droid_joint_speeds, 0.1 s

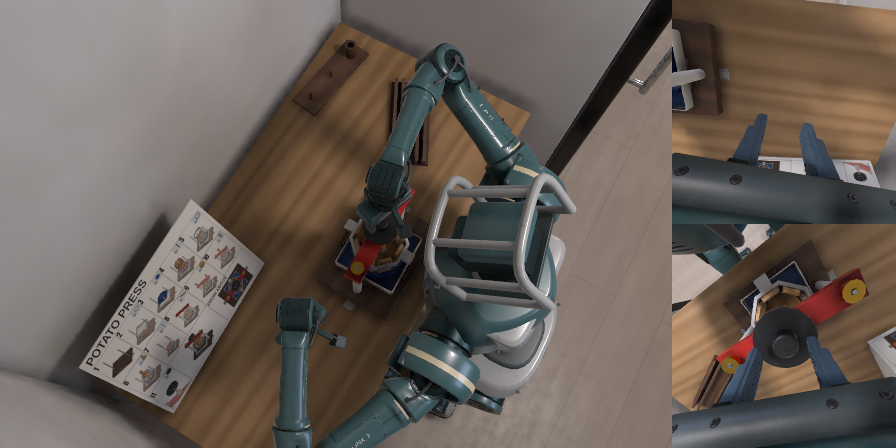R joints 117 20 -78 113 -58 98 119, 286 -20 275, 0 0 -100, 35 94 0, 52. L joints 102 71 -75 130 -69 108 -126, 311 272 212, -1 1 -100, 16 99 0, 39. Torso joints 339. Base. Camera 97 436 1607, 19 -28 -94, -87 -50 -3

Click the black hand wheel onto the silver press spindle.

[0.09, 0.41, 0.18, 0.09, 0.22, 0.27, -0.17, 0.45, 0.00, -0.01, 0.00, 0.00, 0.00, 0.00, 0.01, 0.65, 0.000, 0.000, 0.000, 0.00]
